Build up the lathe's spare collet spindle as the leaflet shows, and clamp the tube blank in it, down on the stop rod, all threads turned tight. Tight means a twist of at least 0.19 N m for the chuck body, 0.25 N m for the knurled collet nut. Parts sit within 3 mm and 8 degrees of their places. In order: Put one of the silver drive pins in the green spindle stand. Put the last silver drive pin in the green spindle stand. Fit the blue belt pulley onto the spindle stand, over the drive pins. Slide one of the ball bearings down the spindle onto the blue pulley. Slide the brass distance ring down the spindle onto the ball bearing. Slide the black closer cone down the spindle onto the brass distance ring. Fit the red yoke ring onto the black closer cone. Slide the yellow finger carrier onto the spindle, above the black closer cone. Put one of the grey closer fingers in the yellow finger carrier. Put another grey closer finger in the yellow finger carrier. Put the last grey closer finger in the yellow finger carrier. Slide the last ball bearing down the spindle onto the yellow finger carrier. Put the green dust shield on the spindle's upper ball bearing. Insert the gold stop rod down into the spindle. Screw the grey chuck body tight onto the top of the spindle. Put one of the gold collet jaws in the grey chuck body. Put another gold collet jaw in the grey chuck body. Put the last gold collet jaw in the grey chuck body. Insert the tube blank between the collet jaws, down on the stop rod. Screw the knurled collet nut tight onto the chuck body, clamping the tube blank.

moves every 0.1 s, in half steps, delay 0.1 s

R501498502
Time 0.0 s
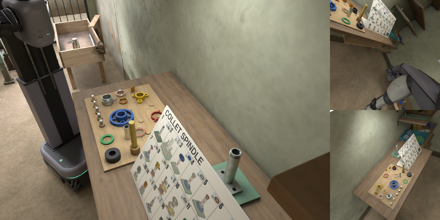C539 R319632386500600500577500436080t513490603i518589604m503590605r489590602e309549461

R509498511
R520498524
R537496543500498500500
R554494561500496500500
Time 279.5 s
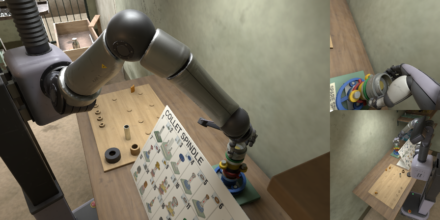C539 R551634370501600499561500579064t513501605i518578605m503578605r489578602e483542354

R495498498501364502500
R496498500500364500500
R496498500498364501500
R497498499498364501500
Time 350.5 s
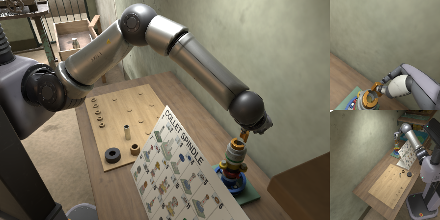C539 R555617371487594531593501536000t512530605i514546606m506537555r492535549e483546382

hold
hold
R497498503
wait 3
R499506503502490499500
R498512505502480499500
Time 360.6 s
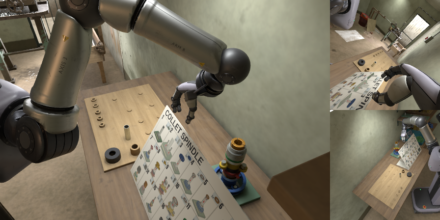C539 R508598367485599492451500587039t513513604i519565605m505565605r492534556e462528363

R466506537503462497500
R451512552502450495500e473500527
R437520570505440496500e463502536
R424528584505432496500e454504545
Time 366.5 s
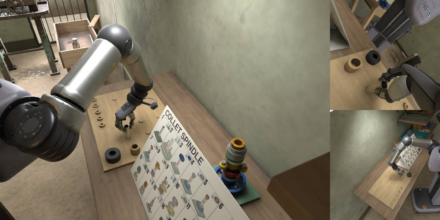C539 R457664425499600500414500450015t513524604i520551606m505552605r492534553e464561397

R506408499500504500500t501513496r500500498
R518386501500514500500t501514496m499493497r500500498
R536372502500526500500t501516496i499493498m499492497r500500498
R555370500498536501500t502517495i498492497m499491496r500500498e507432442
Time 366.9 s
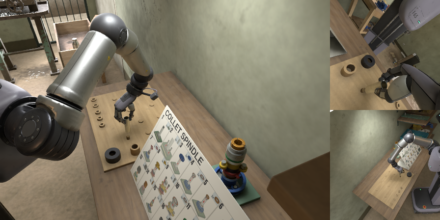C539 R458651425500600501413500452015t513524604i520550605m506552605r492534550e462552393

R572374499498542501500r500501498
R584382497498548501500
R593390493500552500500
R602398487500554500500
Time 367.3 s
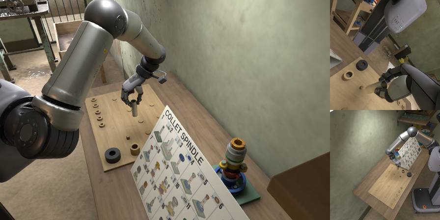C539 R469630425500600500404500472014t514524604i520550605m505551605r492535548e464542383

R607406481500556500500t501516495m500492497r500501499e529480448
R614414475500558500500e529486452
R617422468500562500500
R620430460499564498500
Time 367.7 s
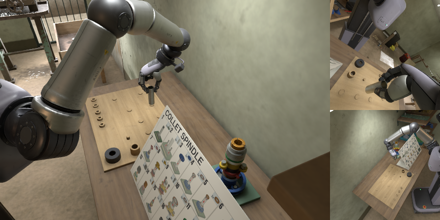C539 R486615423499600500400499503014t514524604i520550605m505551605r492536547e469538374

R620440451500566500500
R621448442500568500500
R619456434500568500500e533504450
R617464428499570498500
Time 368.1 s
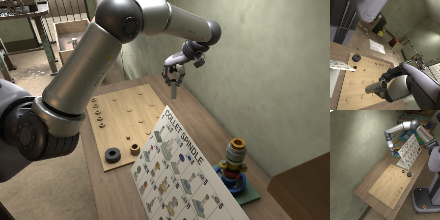C539 R506605416499600501408499539014t514524604i520550605m505551605r492536547e476538365

R613474419499570498500
R610484412499570498500t500516494
R605492403500570500500
R600502396500570500500e524508446
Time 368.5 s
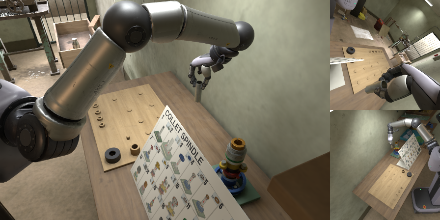C539 R525600403500600501430499571014t514524604i520550605m505551605r492536547e480539357

R592512391500568500500e520506447
R583522386499568498500e517506449
R571530389499564498500
R558536400499558498500
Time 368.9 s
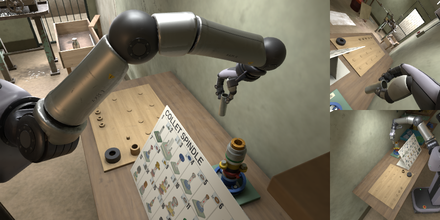C539 R542601386500600501462499592014t513524604i520550605m505551605r492536547e484540348

R540540419499544498500
R525538443498526501500
R512528468
R504516485
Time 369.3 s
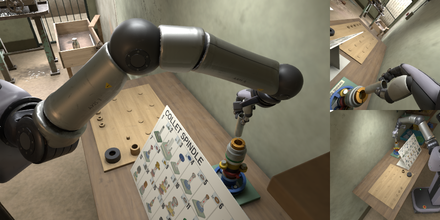C539 R550608372500600501489499599014t513524604i520550605m505551605r492536547e486541341

R500506496499502498500
hold
hold
hold
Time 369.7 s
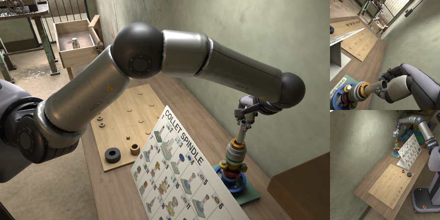C539 R551610370500600500491500600014t513524604i520550605m505551605r492536547e487542340

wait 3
R496498502
hold
hold
R495504504504500498500
R495512504506500499500
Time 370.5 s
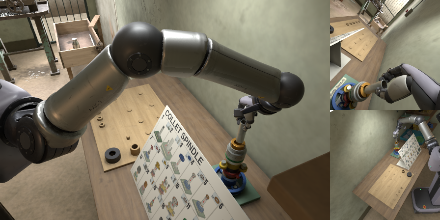C539 R551610370500600500491500600014t513524604i520550605m505551605r492536547e486542340

R495516504506500499500
R496518502
R496516502502500499500
R496514502
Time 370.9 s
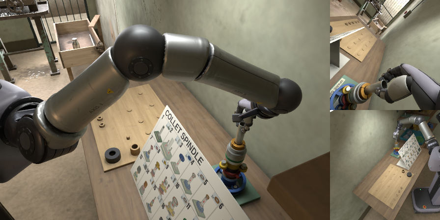C539 R551613370501600503491497600014t513524604i520550605m505551605r492536547e487542339

hold
Rt500516496m500491496
hold
hold
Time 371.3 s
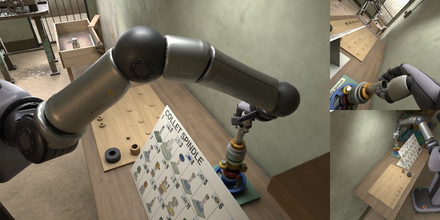C539 R550614371501600503491497600014t513524604i519550605m505551605r492536547e487543338

hold
hold
R498512501
R498526501
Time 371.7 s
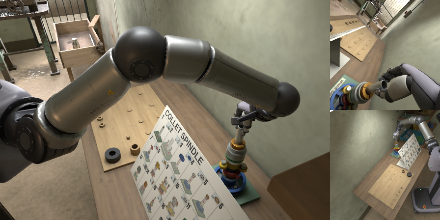C539 R550615371501600503491497600014t512524604i519550605m506551605r492536547e488543338

R498532501
R498528501
hold
R496508502
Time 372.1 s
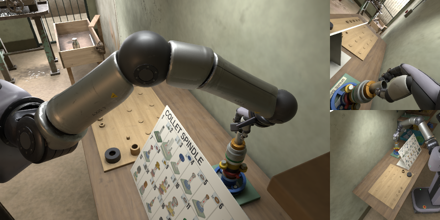C539 R551619370501600503491497600014t512524604i519550605m506551605r492536547e489545338

hold
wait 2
Rt501509498i500496499m500496498
R498500501t501500500i500500501m500500501
R498498501t500499500i500502500m500502500
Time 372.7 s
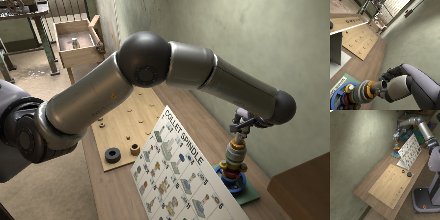C539 R550620371501600503491497600014t512524605i520550605m506551605r492536547e489545338

R498494501t500497500i499503500m500503500
R497484499t500496499i499504499m500504499
R494472501500498500500t500493500i500510500m500509500r500499502e492488506
R477458508500488500500t500486500i500517500m500516500r500499504e482478508
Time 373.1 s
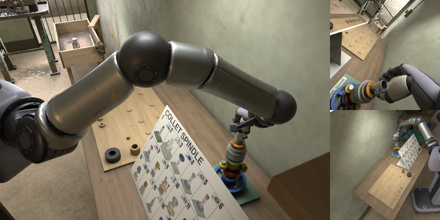C539 R550619371501600503491497600020t512521605i519553605m506554605r492536547e489545338

R453450517500476500500t500480500i501523500m500522500r500499504e474468510
R419446530500460500500t500479500i500522500m500522500r500499505
R393448539500446500500t500486500r500499505
R374452545499436498500e441448529
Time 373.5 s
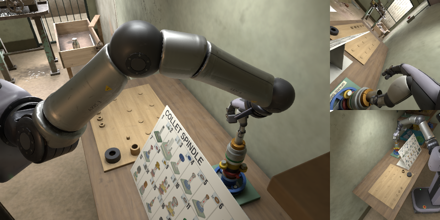C539 R545612373500600503480497598061t512502605i520576606m506576606r492535551e485540339

R366458549498430501500e435450551
R364464550498426501500r500500501e434456562
R367470551498422501500e438464552
R373476548498420501500e446472537
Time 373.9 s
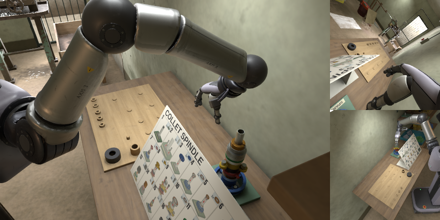C539 R524605380500600503446498584075t512495605i519583606m506583606r492534555e475531345

R379480543498420501500e453478527
R386486540498420501500e460482524
R394494537498420501500e465486524
R400502536498420501500e470492526
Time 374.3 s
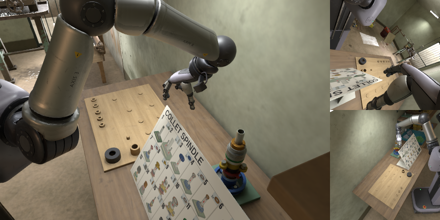C539 R505602387499600502415498553075t512495605i519583606m506583606r492534555e466527350

R405512532498420501500
R410522529500420500500
R412532524500422500500
R413544521500422500500
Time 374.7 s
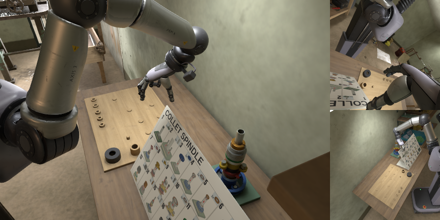C539 R489603393499600500401499510075t512495605i519583606m506583606r492534555e461526355

R412556519500422500500
R410572518500422500500e511514530
R407586517500422500500e534524527
R408600515500426500500e554536528
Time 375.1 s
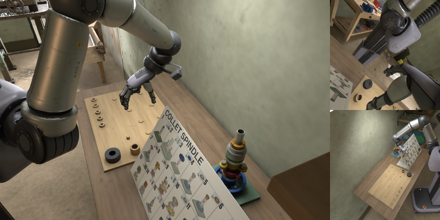C539 R475612396499600500406499466075t512495605i519583606m506583606r492534555e460526360

R410610514502430499500e561548543
R414616512502436499500e549556561
R415620511503442501500
R422624511502450499500
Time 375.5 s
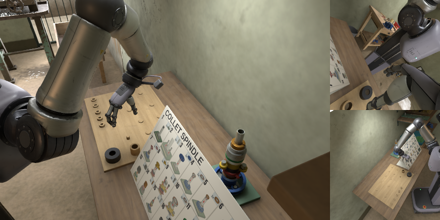C539 R461629398500600499427499432075t512495605i519583606m506583606r492534555e468533367

R427626508502456499500
R439618505502468499500
R451606504501480502500
R468584501
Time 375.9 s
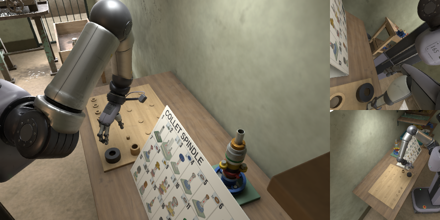C539 R450650400501600499447500415075t512495605i519583606m506583606r492534555e467544383

R482562499e491544539
R491536500e493524523
R496518500502500499500e494510511
hold
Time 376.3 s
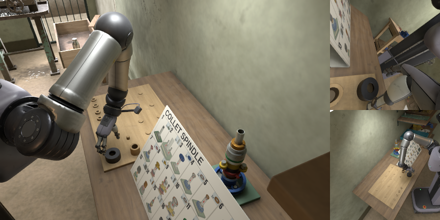C539 R446662400500600499451499413075t512495605i519583606m506583606r492534555e466553391

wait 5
R499498498
hold
hold
hold
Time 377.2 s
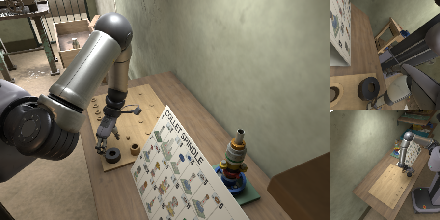C539 R446662400500600500451500413075t512495605i519583606m506583606r492534555e466553391

R501524497
R500546496
R500560496
R499558498
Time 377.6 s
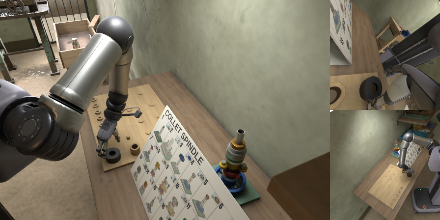C539 R446667399500600500451500413075t512495605i519583606m506583606r492534555e466555392

R499546498
R497534499
R497520499
hold
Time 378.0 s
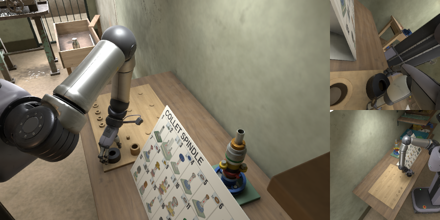C539 R446674399500600500451500413075t512495605i519583606m506583606r492534555e467562396

hold
R500500500
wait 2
Rt500504500i500496500m500496500
hold
Rm500496500
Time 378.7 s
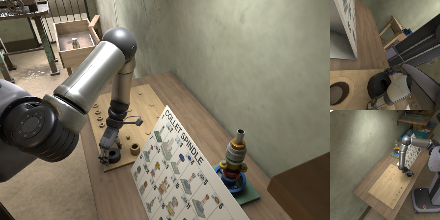C539 R446675399500600500451500413071t512497605i519581606m506582606r492534555e467563396

Rt500503500i501497500m500496500
Rt500503500i501496500m500496500
Rt500503500m500495500
Rt500503500i500496500m500495500
Rt500503500i500496500m500495500
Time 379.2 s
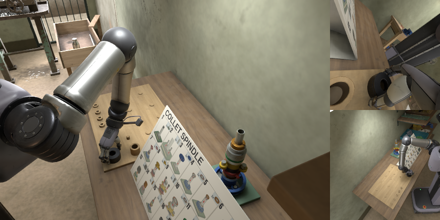C539 R446675399500600500451500413061t513502605i520575606m506575606r492534555e467563396

Rt500503500m500495500
Rt500503500i500496500m500500499
Rt500503500i500496500
Rt500499500i500501500m500499500
Rt500504500i499498500m500495500
Rt501510500i499495500m500493500r500500498
Rt501515500i499493500m500492499
Rr500500497
Rt501514499i500493499m500492498
R497494499r500500498
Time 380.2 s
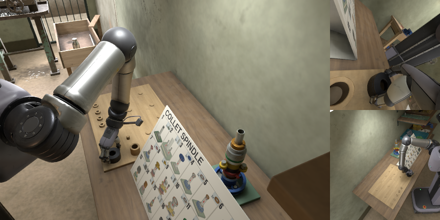C539 R446675399500600500451500413053t513506605i520571606m506572605r492534553e467563396

R497488499r500500498
R497476499t500514499m500493499r500500498
R498458501
R500434500i499494500r500500498
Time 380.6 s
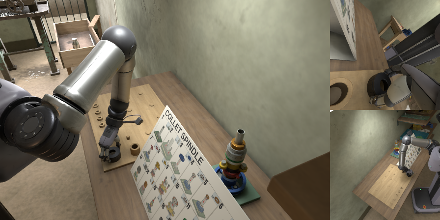C539 R446673399500600500451500413053t513505605i520571605m506571605r492534551e467562396

R507406506500508500500e498428457
R515382513500520500500
R528368523500534500500r500501498
R540364530500544500500
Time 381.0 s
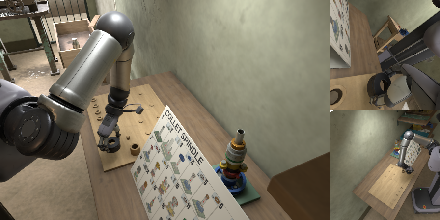C539 R448658401500600500446500416053t513505605i520571605m506571605r492534549e467552389

R553366535498552501500
R562370540498558501500e517448420
R572374543498564501500r500501499e514458428
R579380544500568500500e511468436
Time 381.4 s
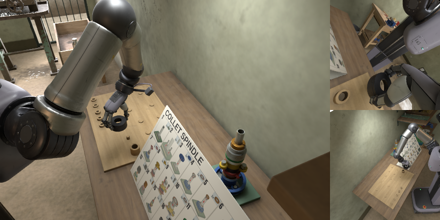C539 R456637406500600500424500435053t513505605i520571605m506571605r492535547e471541376

R587384542500572500500
R592388540500574500500
R599394535500578500500
R603400531500578500500
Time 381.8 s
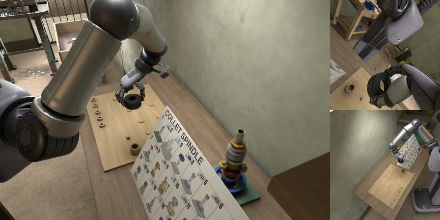C539 R471618413500600500404500471053t512505605i520571605m506571605r492536547e473536365

R607406524500580500500
R612412516500580500500
R619420506499580498500e513500475
R625428495499578498500e514504478
